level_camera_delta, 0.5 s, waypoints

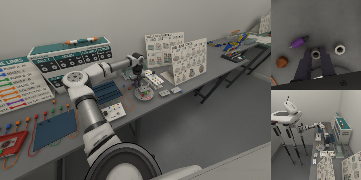R 13 493 538, 0 100 0, 91 0 40, 17. Base. Camera 506, 0 71 70, 100 0 0

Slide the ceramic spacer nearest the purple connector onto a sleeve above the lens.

R504390483499485500483
